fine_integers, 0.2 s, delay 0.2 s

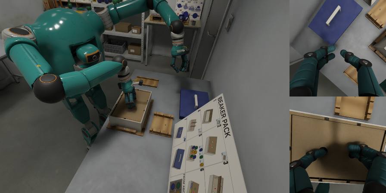R 441 2 84, 28 7 -96, 50 -86 8, 56, tips 0 -38 133, 12 30 129, -12 39 140. L 557 308 184, 30 -8 -95, -52 -85 -9, 12, tips 0 15 146, 12 -14 146, -12 -14 147. Base. Camera 792 -453 645, -39 63 -67, 83 55 3
44060,205,8423,29890,8267,4593,5584,0,-3827,13254,1152,3004,12877,-1151,3930,13969,55747,30790,18376,-29762,8541,-4937,1205,0,1506,14555,1151,-1399,14618,-1151,-1418,14686,0,0,0

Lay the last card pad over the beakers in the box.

44099,254,12474,29866,8309,4626,5568,0,-3727,13254,1151,3304,13277,-1151,4027,13888,55738,30791,18427,-29761,8540,-4941,1216,0,1471,14551,1151,-1364,14612,-1151,-1353,14682,1,-1,-1
